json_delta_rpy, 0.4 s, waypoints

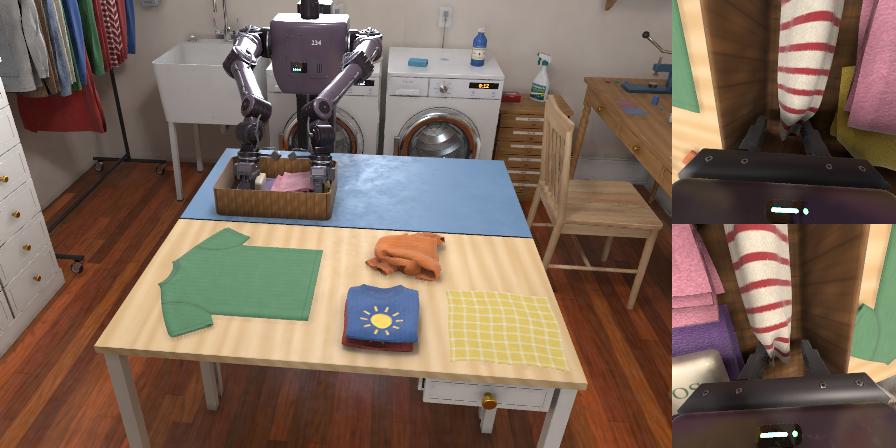R 738 -109 34, 32 0 -95, 95 0 32, 49. L 740 112 34, 32 0 -95, -95 0 -32, 49. Base. Camera 2240 297 870, -85 -8 -51, -9 100 0

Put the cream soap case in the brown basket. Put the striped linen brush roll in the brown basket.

{"right": {"position": {"x": -7.9, "y": -1.0, "z": 32.7}, "rotation": {"roll": 0.3, "pitch": 0.5, "yaw": 0.1}}, "left": {"position": {"x": -8.6, "y": -0.5, "z": 33.5}, "rotation": {"roll": 0.4, "pitch": 0.8, "yaw": 0.0}}, "base": {"forward": 0.0, "left": -0.1, "turn_left": 0.0}}
